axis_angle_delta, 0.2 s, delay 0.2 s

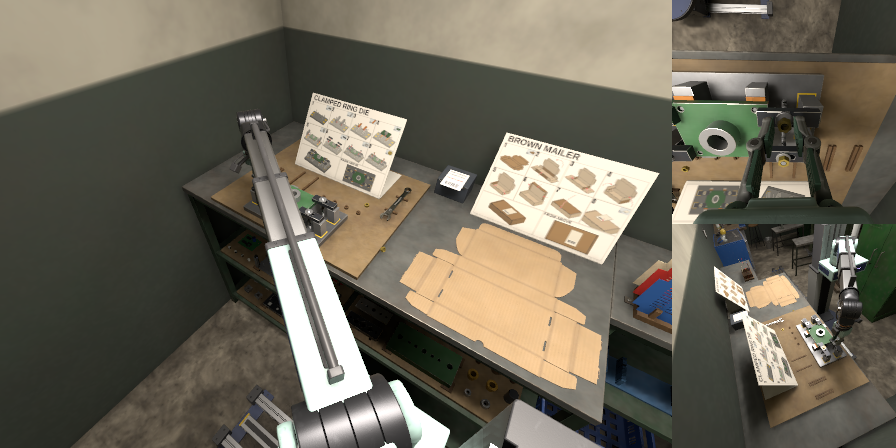R 705 -480 131, 0 0 -100, 100 5 0, 25. Base. Camera 1 102 792, 41 -59 -70, -83 -56 0

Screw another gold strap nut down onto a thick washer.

position: 0.0 0.0 -0.1; rotation: 0.00 0.00 1.00 64.1
base: 0.0 0.0 0.0
